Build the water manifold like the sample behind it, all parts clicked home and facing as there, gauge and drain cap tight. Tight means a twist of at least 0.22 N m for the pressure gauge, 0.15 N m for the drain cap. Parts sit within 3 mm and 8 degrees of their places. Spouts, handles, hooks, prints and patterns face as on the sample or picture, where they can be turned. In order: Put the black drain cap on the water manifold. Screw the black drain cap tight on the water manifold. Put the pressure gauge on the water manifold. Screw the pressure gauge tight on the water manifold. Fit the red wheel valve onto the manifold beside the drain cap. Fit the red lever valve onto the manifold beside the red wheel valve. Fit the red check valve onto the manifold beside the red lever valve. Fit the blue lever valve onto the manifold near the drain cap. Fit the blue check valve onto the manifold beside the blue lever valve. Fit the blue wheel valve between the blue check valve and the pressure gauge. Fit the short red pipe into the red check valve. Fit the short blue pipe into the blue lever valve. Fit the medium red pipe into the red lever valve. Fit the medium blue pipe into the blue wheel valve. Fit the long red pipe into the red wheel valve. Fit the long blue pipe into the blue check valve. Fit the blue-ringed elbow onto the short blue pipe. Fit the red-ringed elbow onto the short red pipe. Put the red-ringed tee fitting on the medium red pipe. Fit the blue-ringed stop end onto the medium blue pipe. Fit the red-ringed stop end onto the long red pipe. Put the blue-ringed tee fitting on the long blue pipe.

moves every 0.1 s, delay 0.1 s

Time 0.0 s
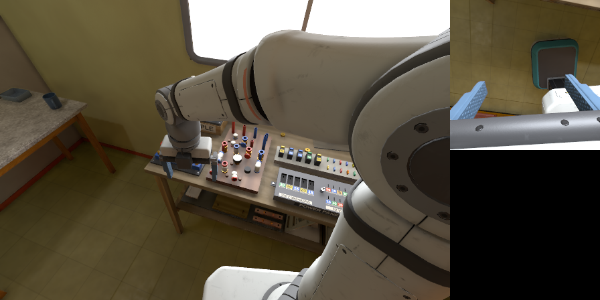C546 R473613331500600501600500492110e529515267

hold
B500500502
B500500509
B500500519
B500500532
R499500499 B500500545
B500500558
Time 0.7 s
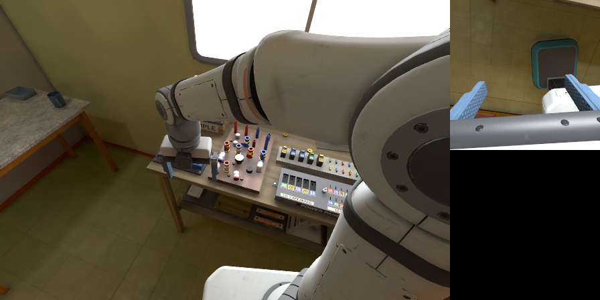C546 R473613331500600501600500492110e529515267

B501500570
B501501581
R499500499 B502501591
B501501599
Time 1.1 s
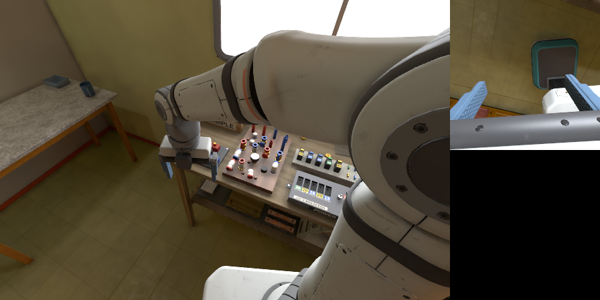C546 R473613331500600501600500492110e529515267

B502502607
R499500500500499500500 B501502612
R500500500 B501502618
B501502623
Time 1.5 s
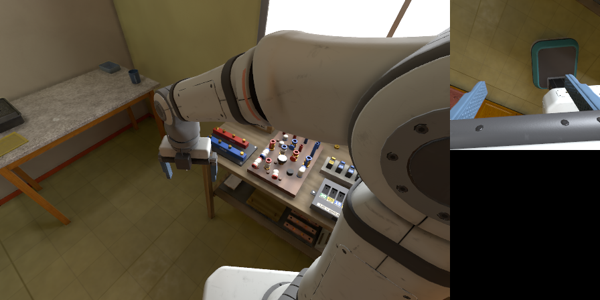C546 R473613331500600500600500493110e529515266

B502504624
B501503623
B499501622
B501505617
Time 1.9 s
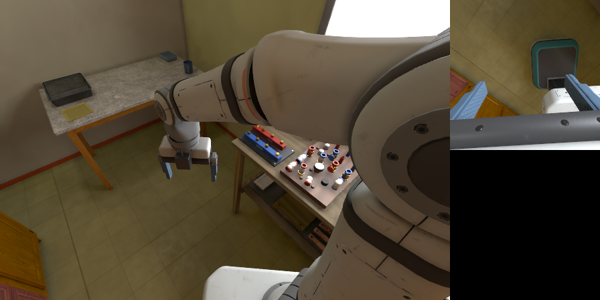C546 R473613331500600500600500493110e530515265

B503507608
B499502594
B499502593
R503497496 B503507583
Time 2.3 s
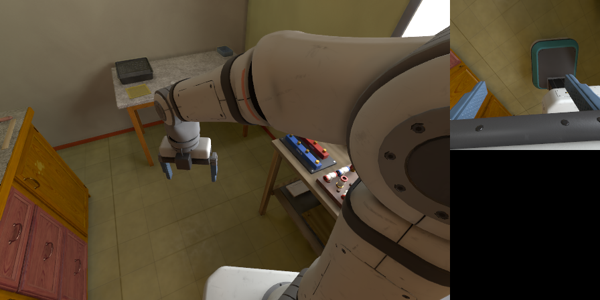C546 R473613331500600500600500493110e529515265

B501504569
B498500558
R507495494 B499502553
R498501502500501500500 B498504544
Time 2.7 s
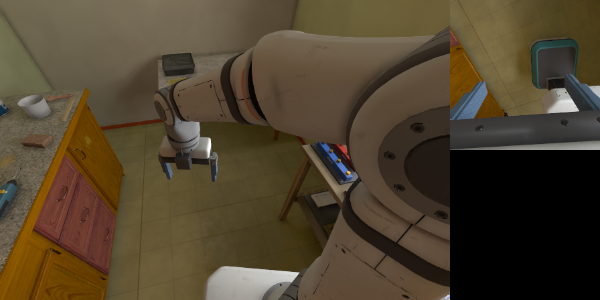C546 R473612331500600501600501493110e528515267

B497502535
R503498498 B498502526
hold
R499502503
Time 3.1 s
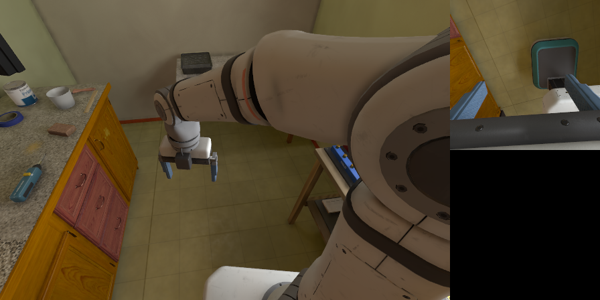C546 R473612331499600501600501492110e528515268

hold
hold
hold
hold
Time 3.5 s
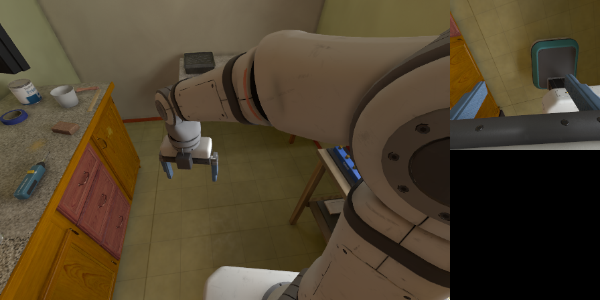C546 R473612331499600501600501492110e528515267

hold
hold
hold
hold
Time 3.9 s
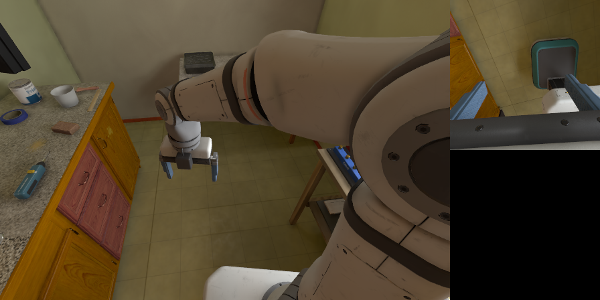C546 R473613331500600501600501492110e529515267

B500500500
B504500500
B510500500
B518500500
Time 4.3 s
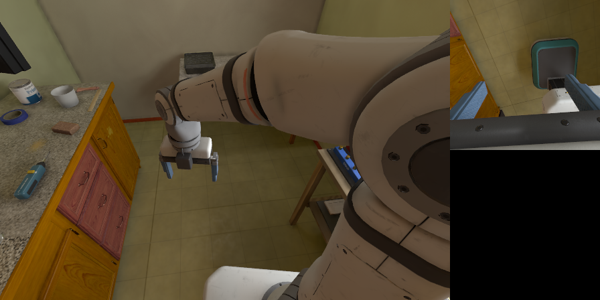C546 R473612331500600501600501492110e529515267

B526500498
B534499496
B541499495
B547498494
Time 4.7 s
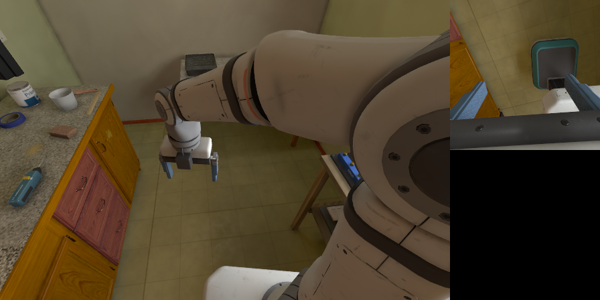C546 R473613331500600501600500492110e529515265

B551498494
B553498494
B554498494
B555498494
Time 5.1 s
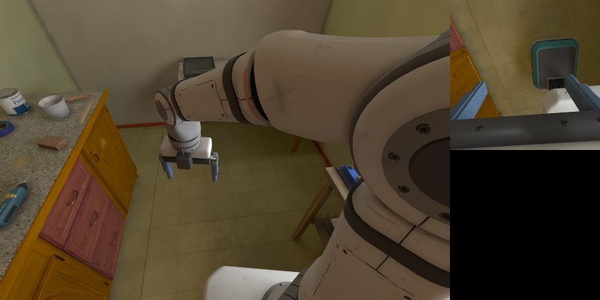C546 R473613331500600501600501492110e528515264

B554497494
B551497495
B547497497
B542497500
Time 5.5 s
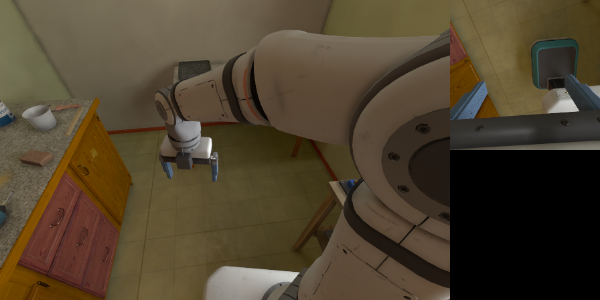C546 R473613331500600500600501492110e528515264

B535497502
B527497504
B519497505
B511497506
